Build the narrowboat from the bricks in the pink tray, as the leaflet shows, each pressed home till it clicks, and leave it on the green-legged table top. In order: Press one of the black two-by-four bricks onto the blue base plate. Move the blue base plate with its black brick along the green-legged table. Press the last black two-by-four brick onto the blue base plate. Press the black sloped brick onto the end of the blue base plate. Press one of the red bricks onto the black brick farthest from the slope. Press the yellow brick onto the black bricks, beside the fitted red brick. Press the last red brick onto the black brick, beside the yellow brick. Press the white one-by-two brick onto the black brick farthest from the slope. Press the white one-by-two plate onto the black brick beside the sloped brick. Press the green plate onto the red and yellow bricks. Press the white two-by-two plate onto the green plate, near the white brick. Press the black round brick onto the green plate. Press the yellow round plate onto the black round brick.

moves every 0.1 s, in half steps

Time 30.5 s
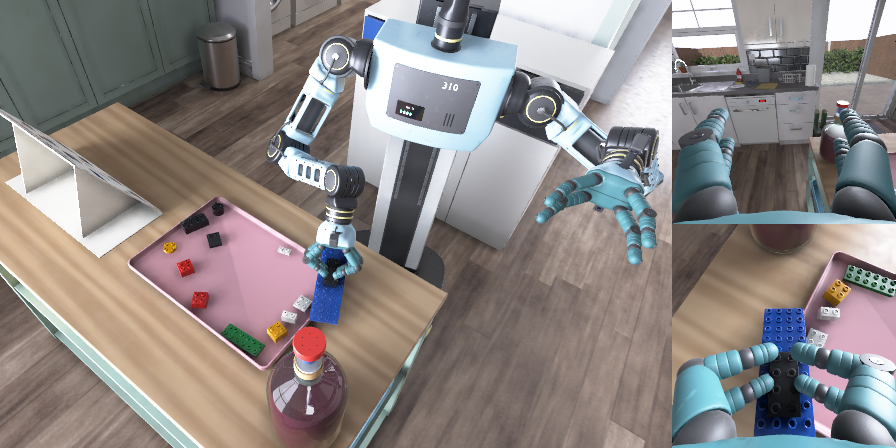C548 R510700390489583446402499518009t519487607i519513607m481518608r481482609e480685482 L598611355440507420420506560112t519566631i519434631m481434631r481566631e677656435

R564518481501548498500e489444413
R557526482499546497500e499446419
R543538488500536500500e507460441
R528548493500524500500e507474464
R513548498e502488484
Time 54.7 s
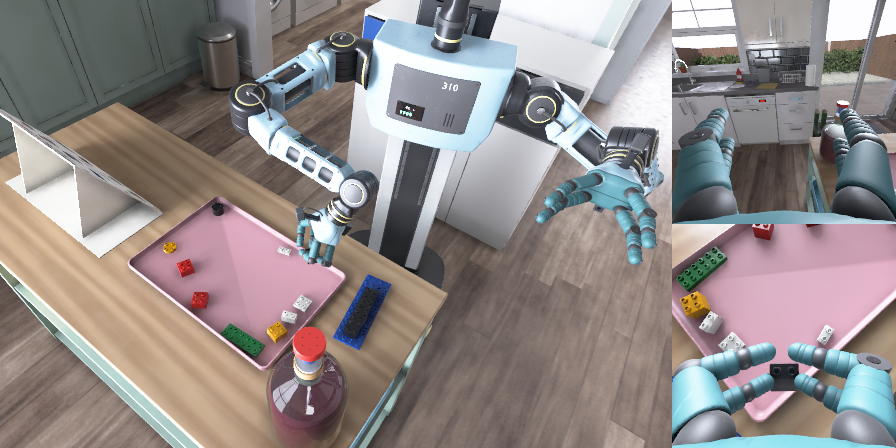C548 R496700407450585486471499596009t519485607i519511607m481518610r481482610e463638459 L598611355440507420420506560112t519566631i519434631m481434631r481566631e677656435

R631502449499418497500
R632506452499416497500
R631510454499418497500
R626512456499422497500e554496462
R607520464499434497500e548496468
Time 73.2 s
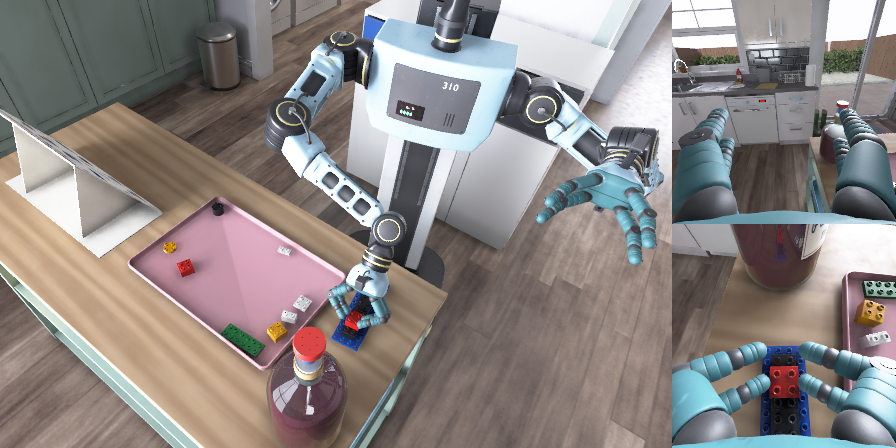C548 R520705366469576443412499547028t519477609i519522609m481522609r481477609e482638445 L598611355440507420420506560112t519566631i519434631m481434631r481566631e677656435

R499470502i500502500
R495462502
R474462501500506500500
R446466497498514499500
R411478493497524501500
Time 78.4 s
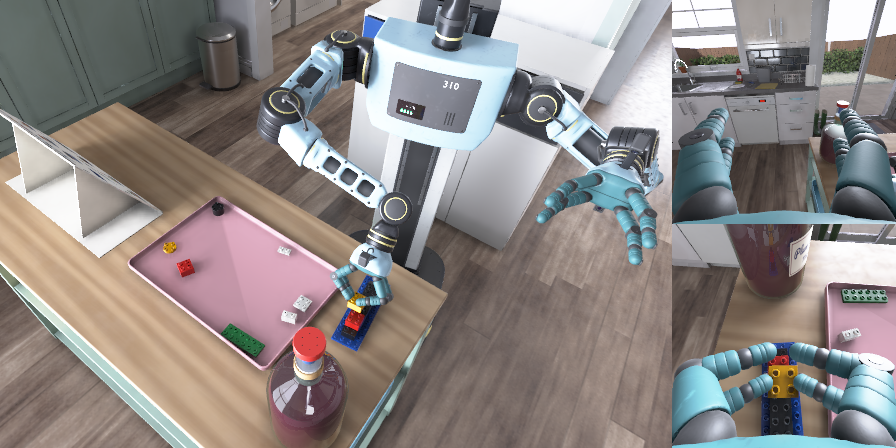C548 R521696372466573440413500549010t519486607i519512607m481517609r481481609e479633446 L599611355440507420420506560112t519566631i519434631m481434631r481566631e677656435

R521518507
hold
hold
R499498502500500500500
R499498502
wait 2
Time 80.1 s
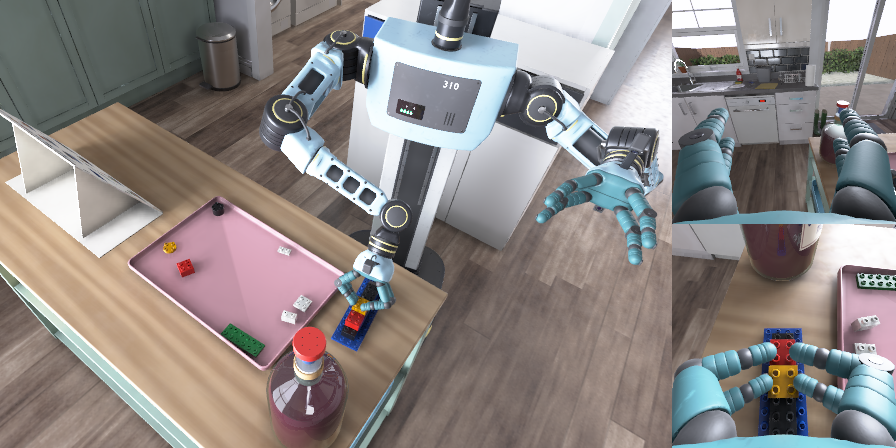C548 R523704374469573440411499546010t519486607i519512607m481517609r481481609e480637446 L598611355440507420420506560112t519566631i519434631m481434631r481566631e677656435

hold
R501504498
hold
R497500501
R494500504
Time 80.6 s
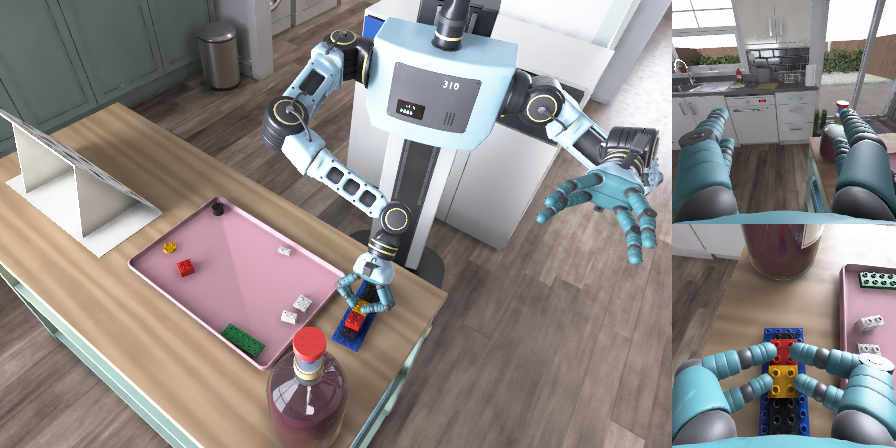C548 R523705373469573440411499545010t519486607i519512607m481517609r481481609e481638446 L598611355440507420420506560112t519566631i519434631m481434631r481566631e677656435

R492500505
R494500504
R499502504
R501506503
R503512503
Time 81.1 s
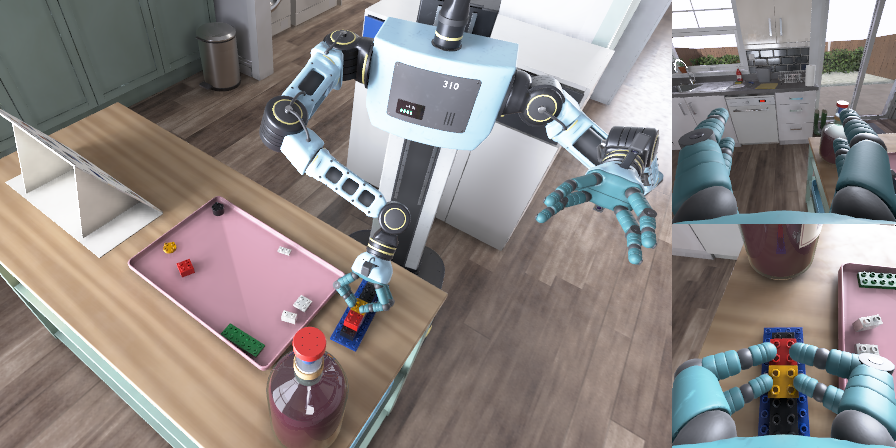C548 R523706374469573440411499546010t519486607i519512607m481517609r481481609e480638446 L598611355440507420420506560112t519566631i519434631m481434631r481566631e677656435

R502516501
R501518503
R500516500
hold
R501504503
R501498503
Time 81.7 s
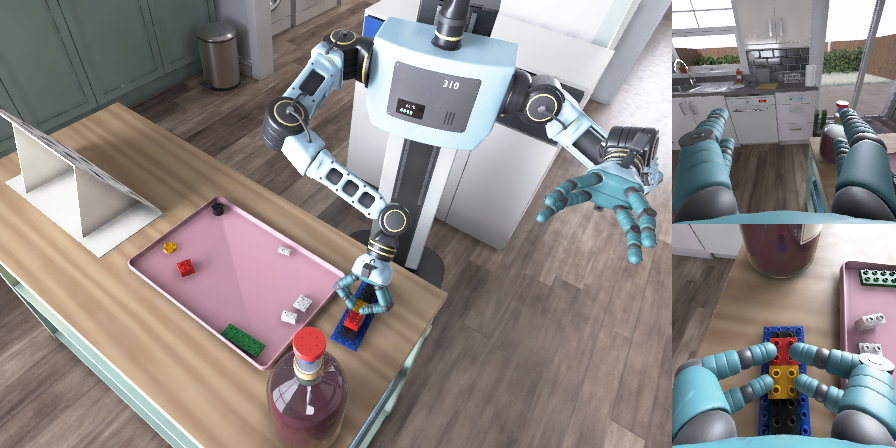C548 R523707373469574440411499546010t519486607i519512607m481518609r481482608e481638446 L599611355440507420420506560112t519566631i519434631m481434631r481566631e677656435

R501496503
hold
hold
hold
hold
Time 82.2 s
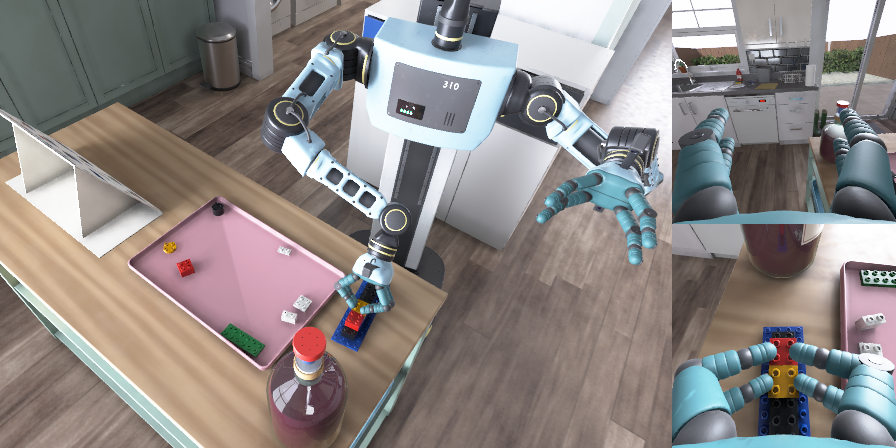C548 R523706374469573440411499545010t519486607i519512607m481517609r481481609e481638446 L599611355440507420420506560112t519566631i519434631m481434631r481566631e677656435

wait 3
R499496504t500498500i500503501m500496498r500504498
R499494504t500494501i500507502m500502499r500499499
R499490502t500491502i500511503m500506500r500495500
R499486502t500492501m500507500
R499480502i500506501
R499470502i500503500
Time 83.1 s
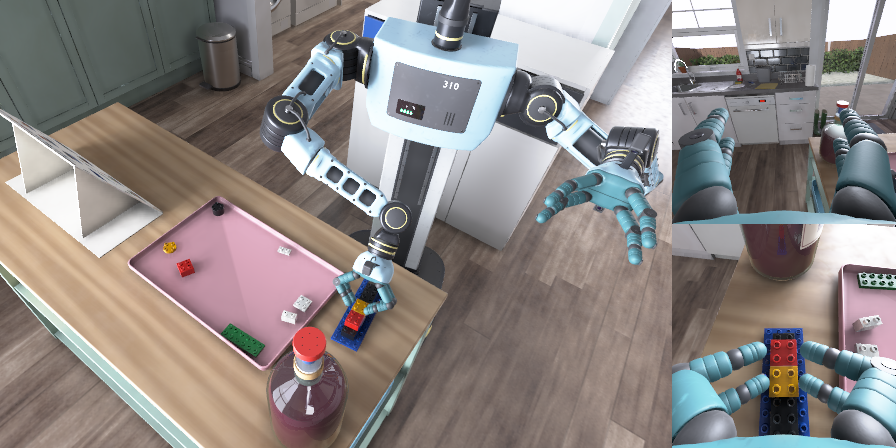C548 R523704374469573440411499546029t519477609i519522609m481523609r481477609e480637446 L598611355440507420420506560112t519566631i519434631m481434631r481566631e677656435

R495462502t500499500
R476462508500504500500
R450466516500508500500
R417474525500514500500
R393482532500516500500
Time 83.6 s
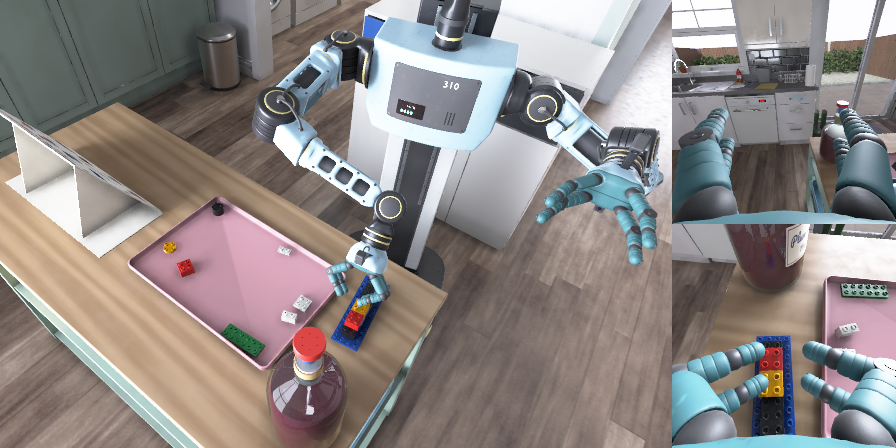C548 R517698375467573441413500549031t519476609i519524609m481524609r481476609e475634449 L599611355440507420420506560112t519566631i519434631m481434631r481566631e677656435

R376488536500520500500
R369492538500520500500
R368494537500522500500e433486563
R367496539500522500500e438486565
R367498539500522500500e444488567
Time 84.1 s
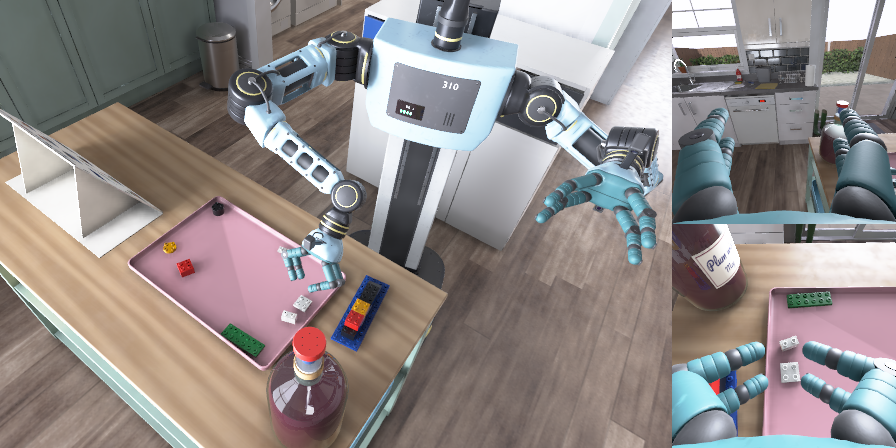C548 R491696382459573446420500560031t519476609i519524609m481524609r481476609e460631461 L598611355440507420420506560112t519566631i519434631m481434631r481566631e677656435

R367498539500522500500
R367498539499522502500
R367500539499522502500
R369500540499522502500
R369502540500520500500
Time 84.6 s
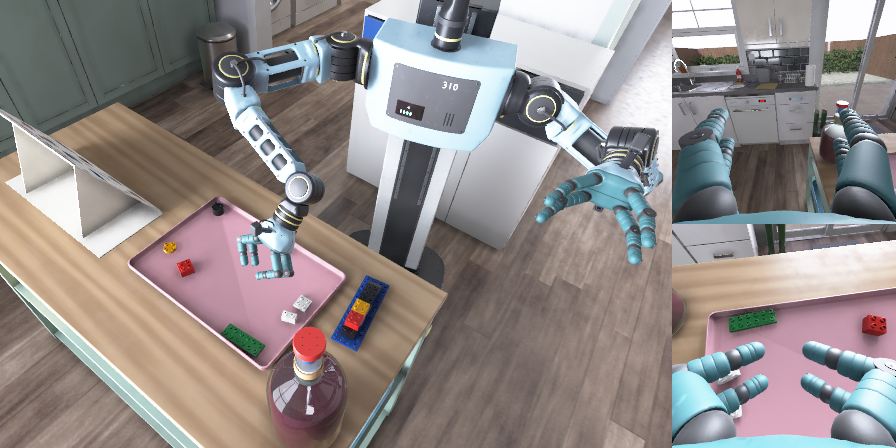C548 R467696389452573451429500570031t519476609i519524609m481524609r481476609e450630476 L598611355440507420420506560112t519566631i519434631m481434631r481566631e677656435

R367502539500520500500
R367504539500520500500e478498556
R369506540500522500500e484500551
R369510540499522502500e486498544
R371516539499522502500
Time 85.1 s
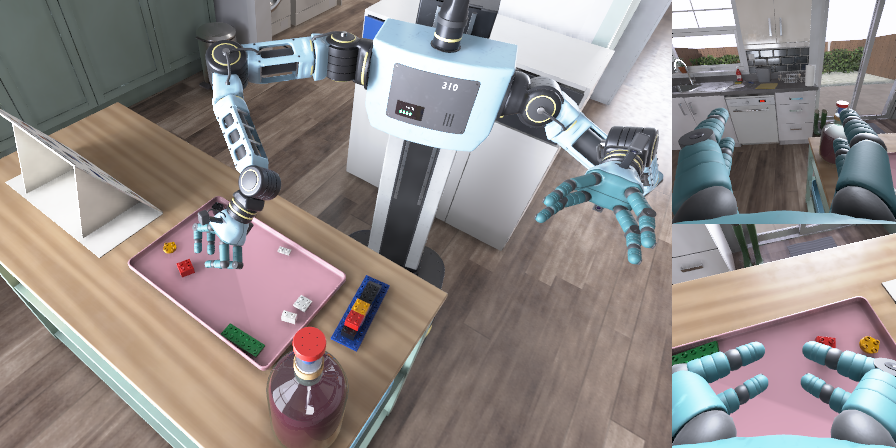C548 R440697397446574459440500580031t519476609i519524609m481524609r481476609e445630488 L598611355440507420420506560112t519566631i519434631m481434631r481566631e677656435

R378522537499520502500
R402534531500516500500
R431540522500510500500
R461534514499506502500
hold
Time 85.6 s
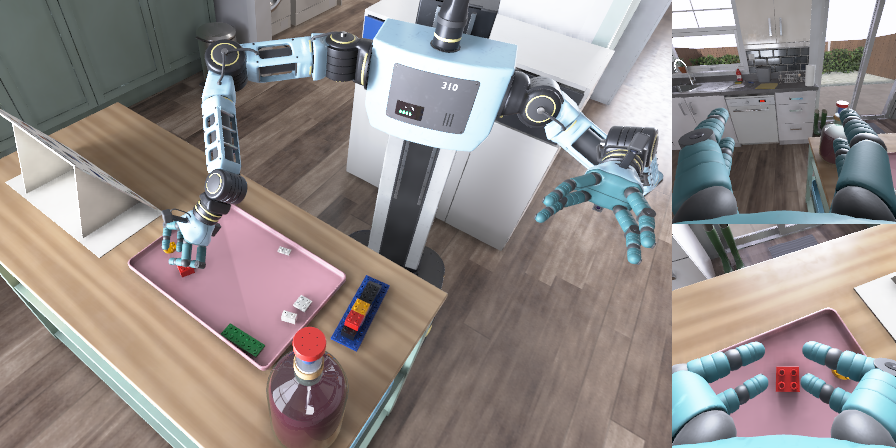C548 R418704403442573465449500586031t519476609i519524609m481524609r481476609e445632492 L598611355440507420420506560112t519566631i519434631m481434631r481566631e677656435

hold
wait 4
R501498503
R501500503
R503510503
R503522503501502498500
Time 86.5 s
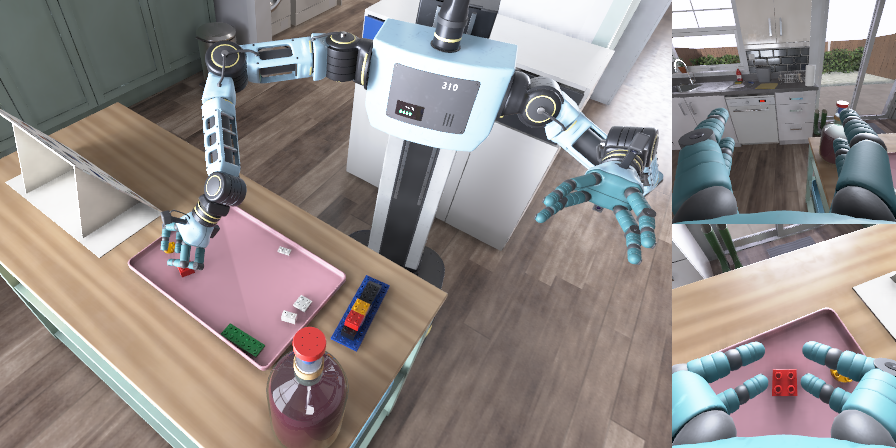C548 R418705403441573466450500586031t519476609i519524609m481524609r481476609e445632492 L598611355440507420420506560112t519566631i519434631m481434631r481566631e677656435

R503532503
R503534503
R503528503
R503518503t500506500i500495500m500494500r500505500
R501510503t500510500m500490500
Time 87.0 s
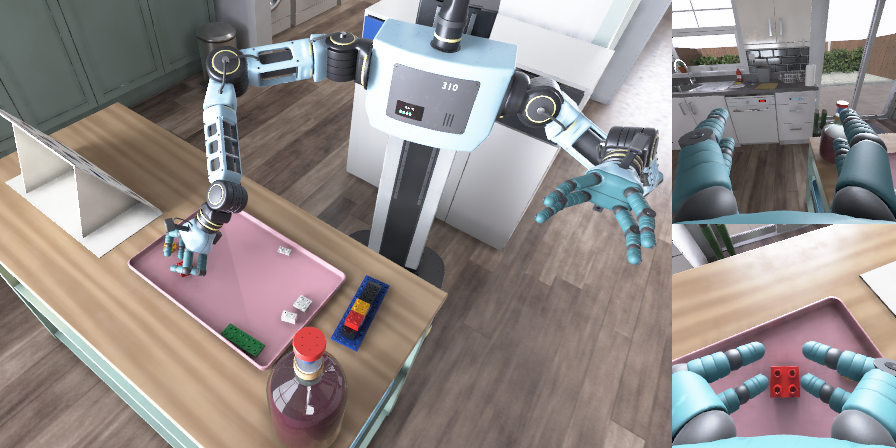C548 R418711404441573466450500587030t519477609i519523609m481524609r481477609e445635490 L598611355440507420420506560112t519566631i519434631m481434631r481566631e677656435

R501506503t500505500i500495500m500495500r500505500
R499502502t500505500i500495500m500495500r500505500
Ri500495500m500496500r500505500
Rt500501500i500499500m500499499r500501500
Rt500501499i500498498m500496497r500503498
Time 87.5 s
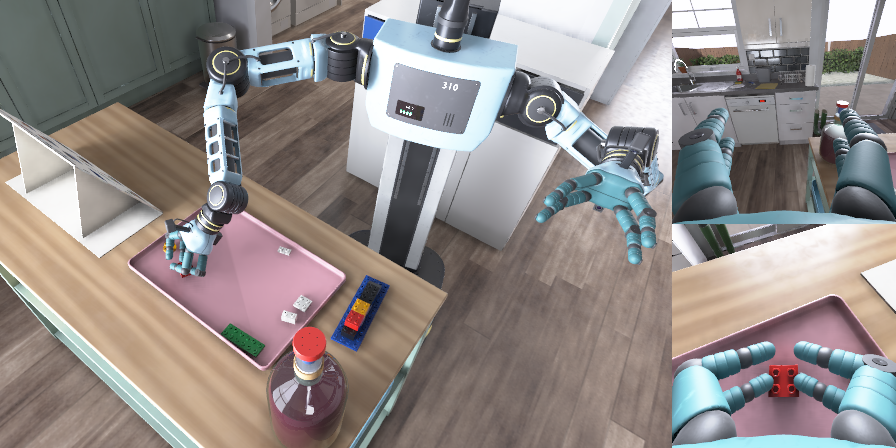C548 R418712404441573466450500587015t519485609i519516609m481517610r481481610e445635490 L598611355440507420420506560112t519566631i519434631m481434631r481566631e677656435

Rt500501498i500498497m500495496r500505496
R499498502t500503499i500496498m500493497r500506497
R499492502t500502499i500497499
R502482501
R509458499499498502500
R522438497499496502500
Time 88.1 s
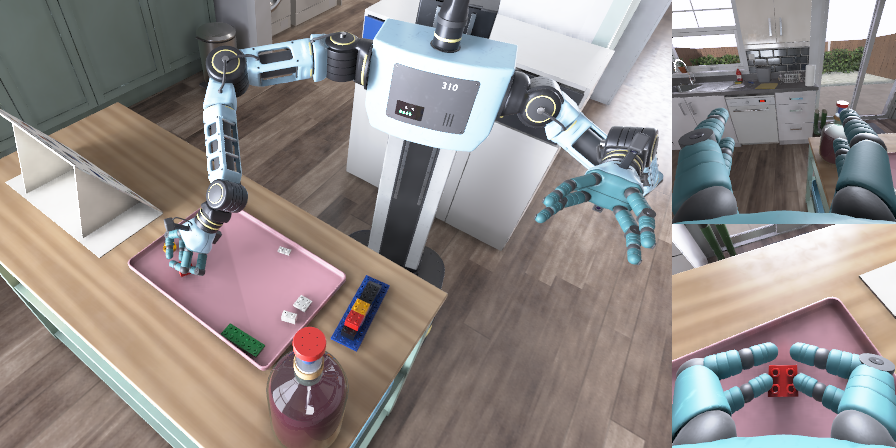C548 R418710404441573466450500587009t519487607i519513607m481517610r481481610e445634490 L598611355440507420420506560112t519566631i519434631m481434631r481566631e677656435

R555426490500492500500m500494496
R586428484500486500500e498474499
R614440477500482500500e502476484
R630456475500480500500
R639472474500480500500
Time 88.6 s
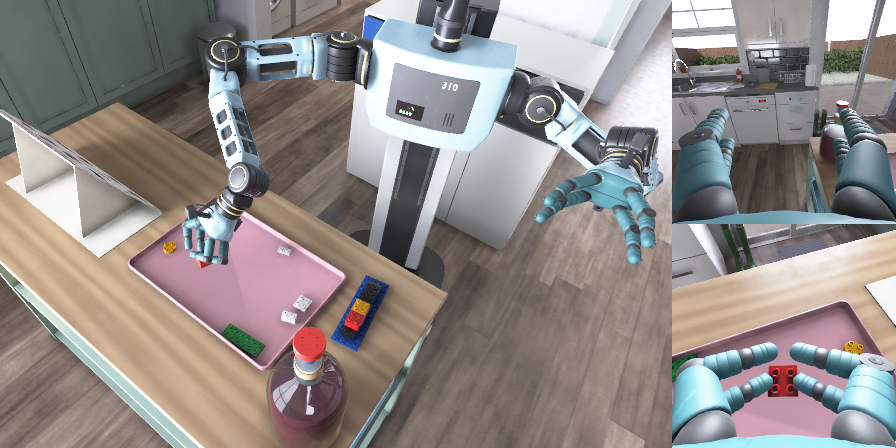C548 R435697400444573461443500582009t519487607i519513607m481517610r481481610e445630491 L598611355440507420420506560112t519566631i519434631m481434631r481566631e677656435

R642482472500478500500
R642488472500478500500
R642490472500478500500e524498434
R644494473501478498500e533496427
R644496473501478498500e536496424
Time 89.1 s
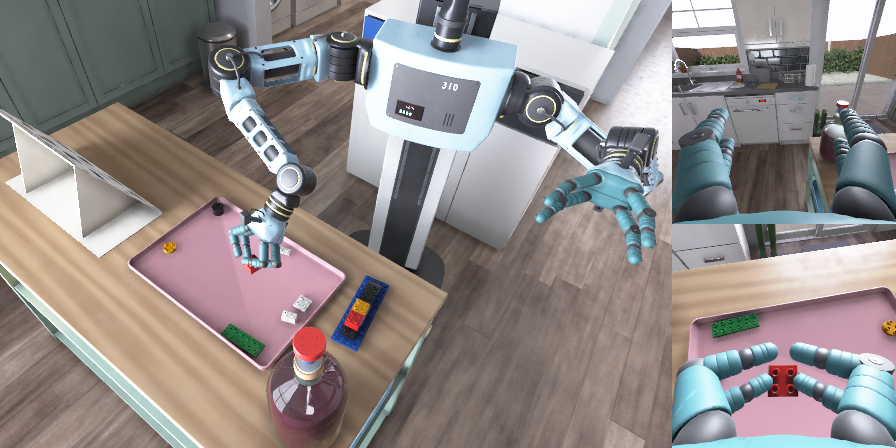C548 R464694394450573453431500572009t519487607i519513607m481517610r481481610e449629479 L598611355440507420420506560112t519566631i519434631m481434631r481566631e677656435

R644496473501478498500e541500421
R644498473500478500500e548502420
R642498472500478500500
R641500474498478499500
R641502474499478497500
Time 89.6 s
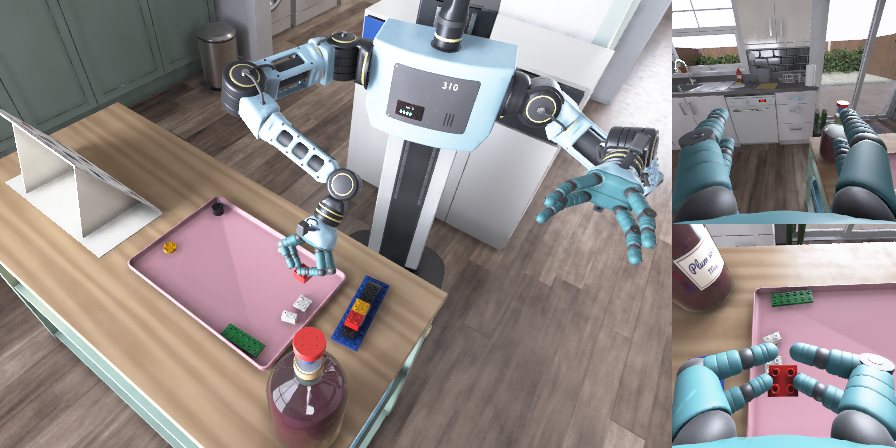C548 R493694388458573446421499561009t519487607i519513607m481517610r481481610e459629463 L598611355440507420420506560112t519566631i519434631m481434631r481566631e677656435

R641506474499478497500
R641508474500476500500
R634512476500478500500
R615520482500480500500
R588526487499486497500
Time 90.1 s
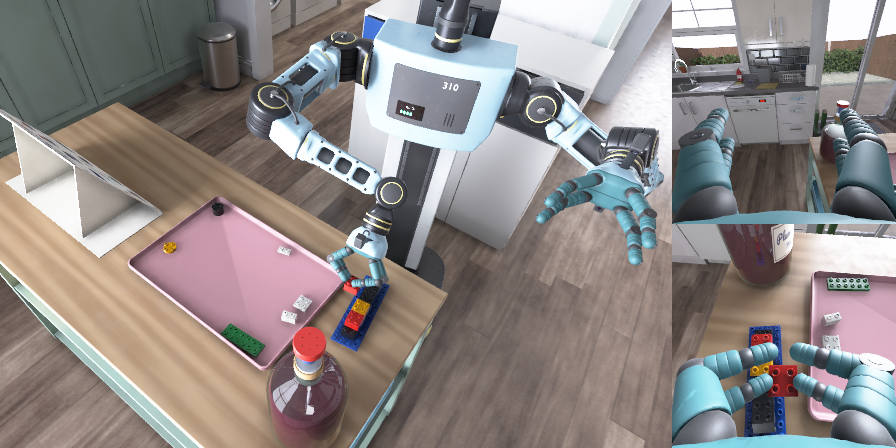C548 R521696382466573441413499549009t519487607i519513607m481517610r481481610e474633449 L599611355440507420420506560112t519566631i519434631m481434631r481566631e677656435

R553522494
hold
hold
R499500502500498500500
hold
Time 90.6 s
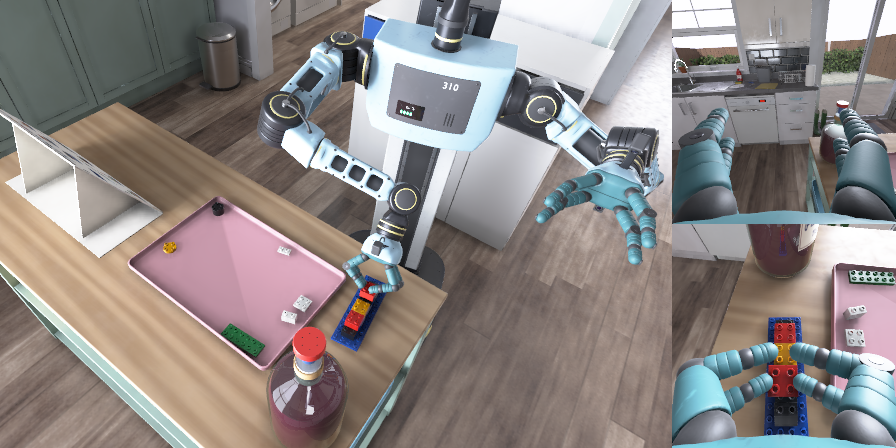C548 R528699381469573439411500546009t519487607i519513607m481517610r481481610e479635446 L598611355440507420420506560112t519566631i519434631m481434631r481566631e677656435

hold
hold
R497506503503500499500
R496514505505498498500
R496522505
R496526505
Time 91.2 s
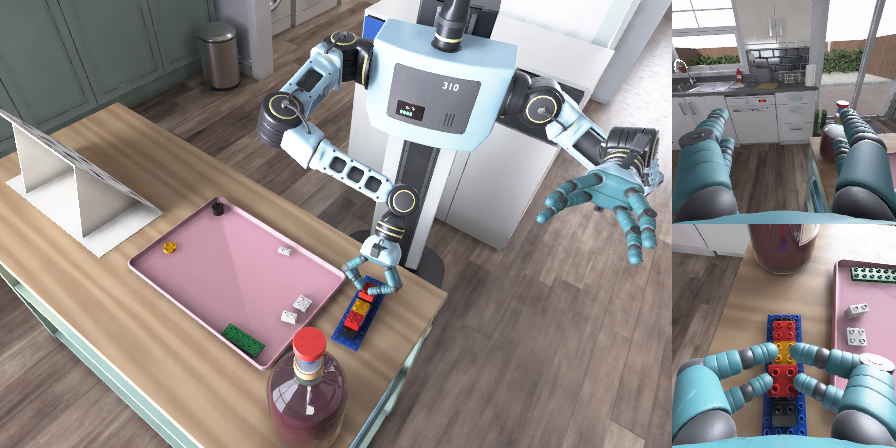C548 R527701381470575441411500545009t519487607i519513607m481517610r481481610e479636447 L598611355440507420420506560112t519566631i519434631m481434631r481566631e677656435

R497524501e505506498
R498520499
R496514499
R497510497
R499506497
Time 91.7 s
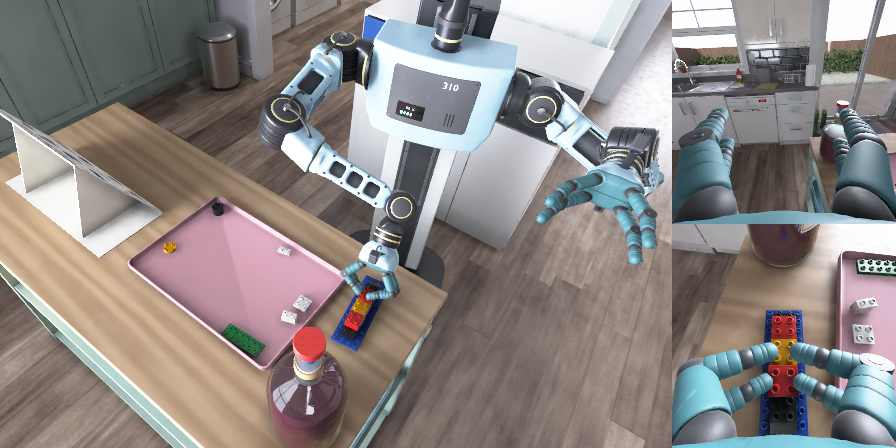C548 R527705381470575441410500544009t519487607i519513607m481517610r481481610e479637446 L599611355440507420420506560112t519566631i519434631m481434631r481566631e677656435

R501504498
R500502500
R497500503
R494500504
R494500506
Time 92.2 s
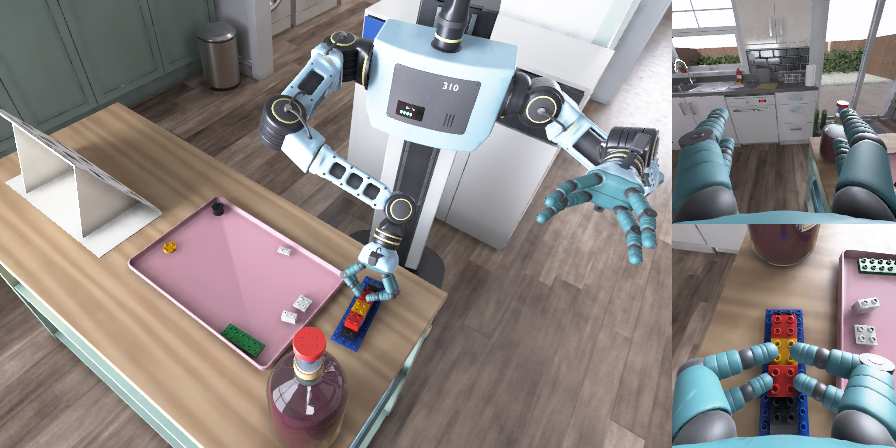C548 R527705380470575441410500544009t519487607i519513607m481517610r481481610e479637446 L599611355440507420420506560112t519566631i519434631m481434631r481566631e677656435

hold
R499502504
R501506503
R502512501
R502516501
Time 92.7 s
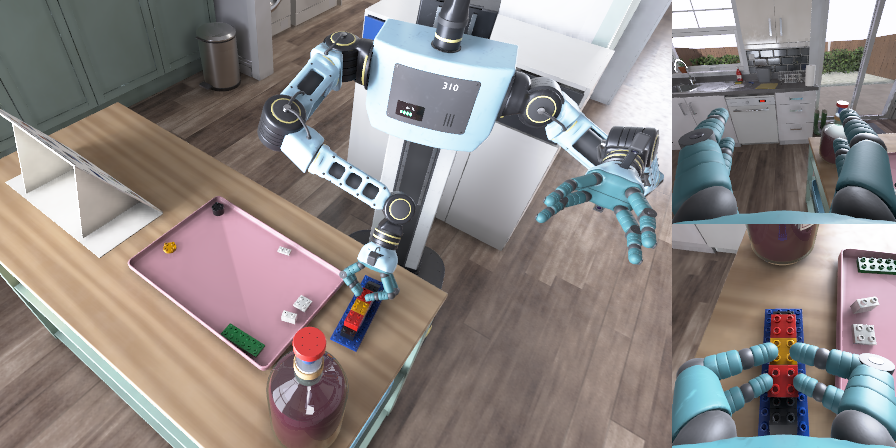C548 R526706381470575441410500544009t519487607i519513607m481517609r481481610e479638447 L598611355440507420420506560112t519566631i519434631m481434631r481566631e677656435

R502520501
hold
hold
R501504503
R501498503
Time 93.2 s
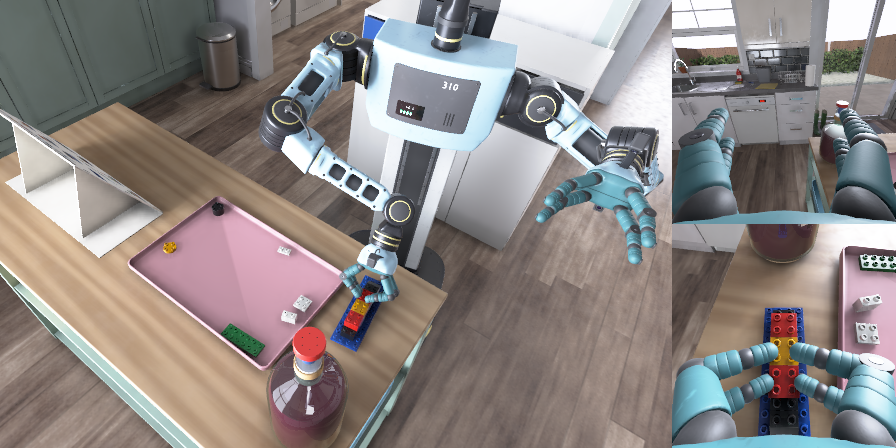C548 R527707381470575441410500545009t519487607i519513607m481518609r481482609e480638446 L598611355440507420420506560112t519566631i519434631m481434631r481566631e677656435

R501496503
hold
hold
R499498504
hold
hold
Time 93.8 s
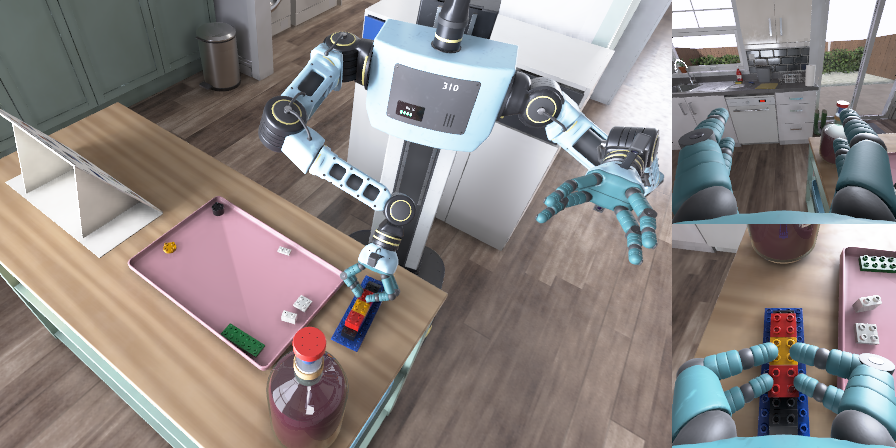C548 R527706381470575441410500544009t519487607i519513607m481517609r481481610e480638446 L599611355440507420420506560112t519566631i519434631m481434631r481566631e677656435

R499498502
R499496502t500498501i500503501m500496498r500504498
R499494502t500493502i500507502m500502499r500499499
R499490502t500489502i500511503m500506500r500495500
R499486502i500509502m500507500r500494500
R499480502r500495500
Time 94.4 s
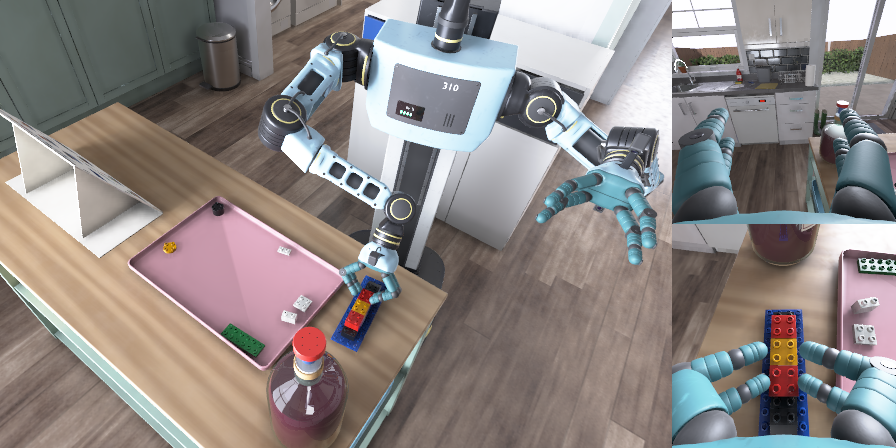C548 R527705381470575441410500544028t519477609i519522609m481522609r481477609e479637446 L598611355440507420420506560112t519566631i519434631m481434631r481566631e677656435

R499470502
R495462502
R474462497500496500500
R448468492500490500500
R415476482503484499500
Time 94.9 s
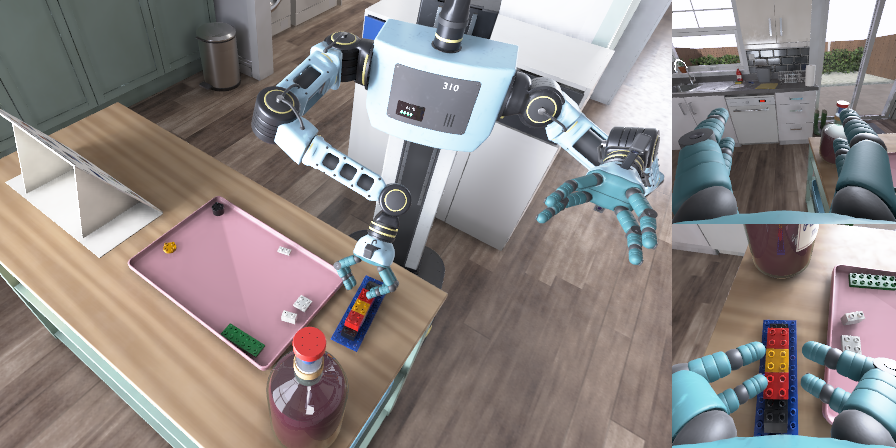C548 R522698380472575440409500542031t519476609i519524609m481524609r481476609e476634448 L599611355440507420420506560112t519566631i519434631m481434631r481566631e677656435

R389486477503480499500
R373494475503476499500
R367502473501476498500
R369512474501476498500e435492568
R375522474501476498500e449496558
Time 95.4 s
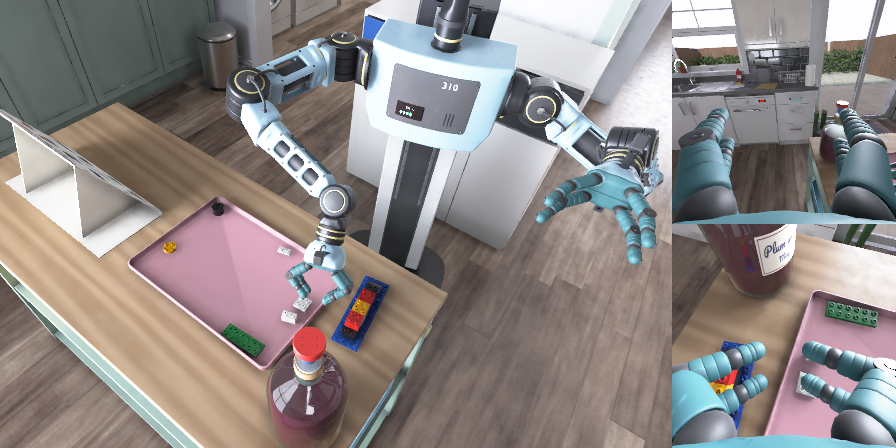C548 R498699374483577438404500527031t519476609i519524609m481524609r481476609e460631461 L598611355440507420420506560112t519566631i519434631m481434631r481566631e677656435

R399534480500480500500e469502538
R428542489500486500500e484514522
R459534496
hold
hold
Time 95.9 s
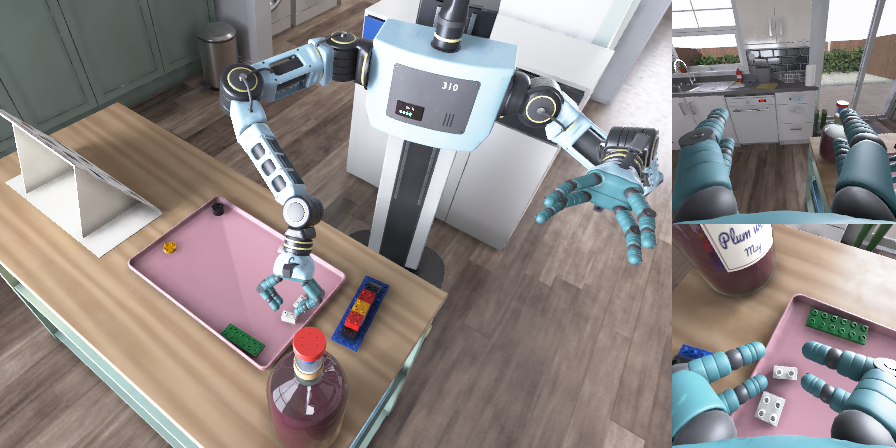C548 R486705371488577437402500519031t519476609i519524609m481524609r481476609e456632466 L598611355440507420420506560112t519566631i519434631m481434631r481566631e677656435

hold
hold
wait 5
R497510497500508500500
R496522494500516500500
R496534494500518500500
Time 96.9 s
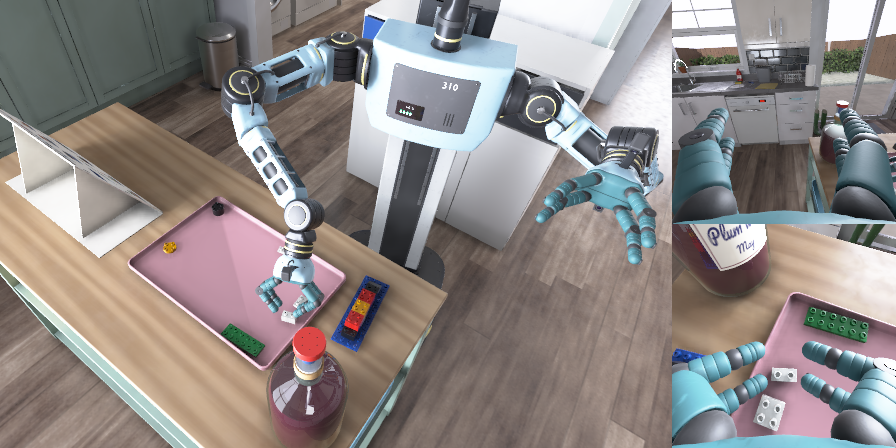C548 R486707371485577438403500524031t519476609i519524609m481524609r481476609e457633465 L598611355440507420420506560112t519566631i519434631m481434631r481566631e677656435

R497536497
R499530502
R499520504t500505500i500495500m500494500r500506500
R499510502498502499500m500490500r500510500
Rt500505500i500495500m500495500r500505500
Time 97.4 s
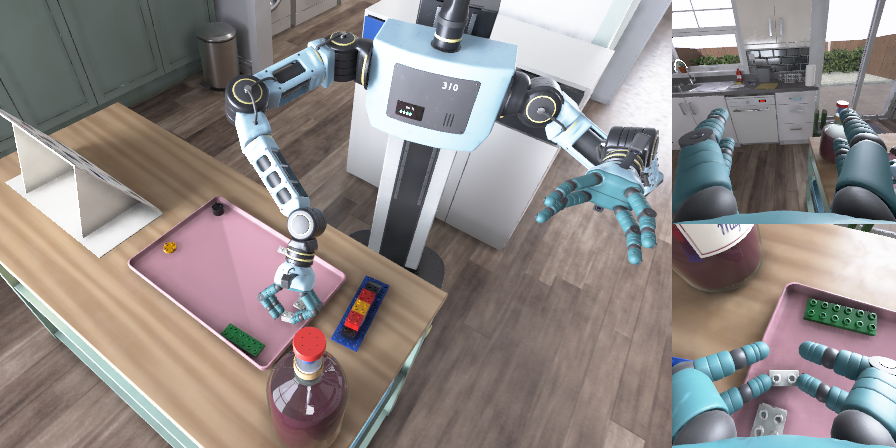C548 R485712370482577438404500528023t519480609i519520609m481519610r481481609e459637463 L598611355440507420420506560112t519566631i519434631m481434631r481566631e677656435

Rt500505500i500495500m500495500r500505500
Rt500505500i500495500m500500499r500499500
Rt500501499i500498499m500497498r500503498
Rt500500498i500498498m500495497r500505497
hold
R499498502t500502499i500497498m500493497r500507497
R499492502
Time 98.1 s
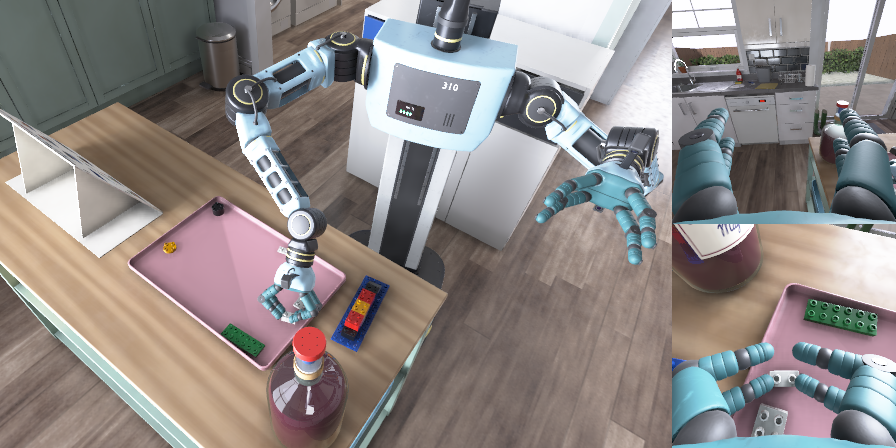C548 R485712370482577438404500528014t519484607i519515607m481518609r481482609e459637463 L598611355440507420420506560112t519566631i519434631m481434631r481566631e677656435

R501482503
R506464500
R514446497500502500500
R538432490500506500500
R566430483500512500500
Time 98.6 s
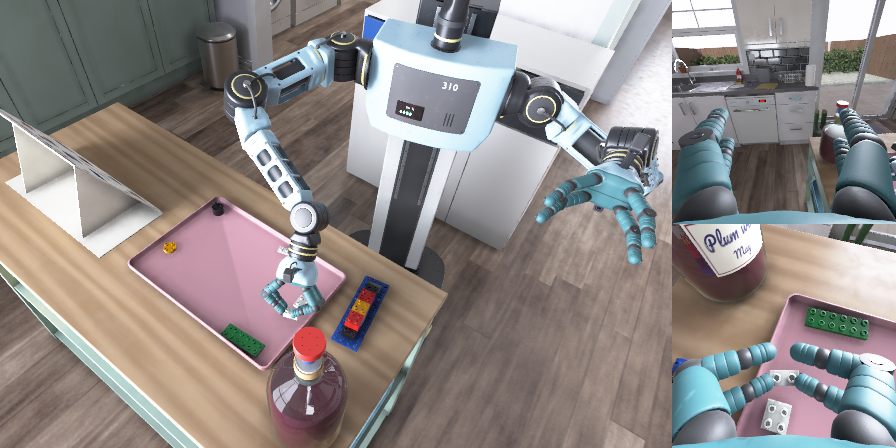C548 R487705370482577438404500529011t519486607i519513607m481518610r481482609e459634463 L598611355440507420420506560112t519566631i519434631m481434631r481566631e677656435

R592440476500516500500e556476439
R608456471500518500500
R614474467500518500500
R613492470500518500500
R596508475500516500500
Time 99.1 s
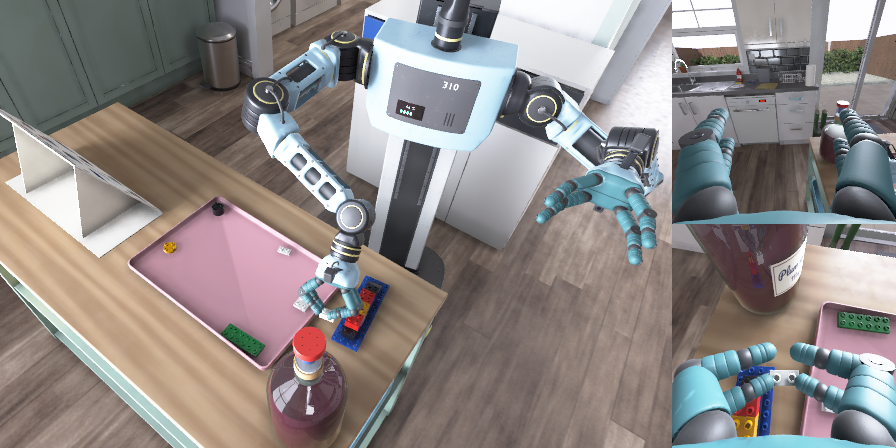C548 R507697363475577441408500540011t519486607i519513607m481518610r481482609e472631450 L599611355440507420420506560112t519566631i519434631m481434631r481566631e677656435

R574516482500512500500
R544514490
hold
hold
hold
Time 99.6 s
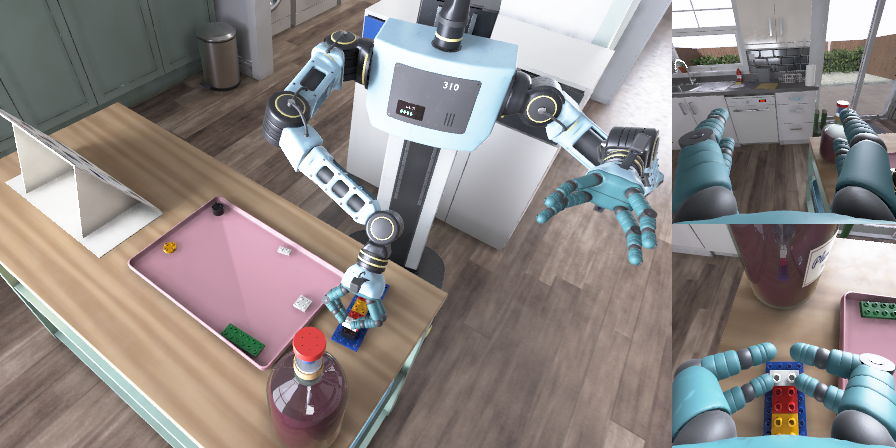C548 R517699361471577443411500545011t519486607i519513607m481518610r481482609e482634445 L598611355440507420420506560112t519566631i519434631m481434631r481566631e677656435

hold
hold
hold
R499500504494500504500
R499500504489500507500
R501506504
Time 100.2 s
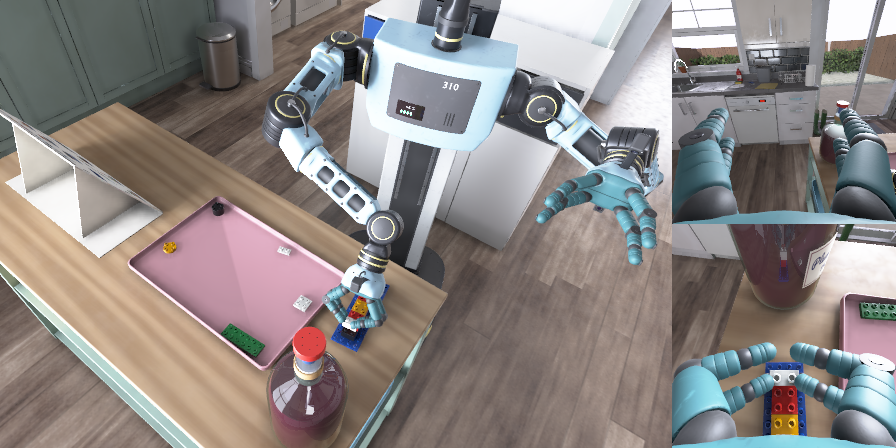C548 R517699361471576442411500545011t519486607i519513607m481518610r481482609e482634445 L598611355440507420420506560112t519566631i519434631m481434631r481566631e677656435

R499510504
R499518504
R499524504
R501524504
R501520504
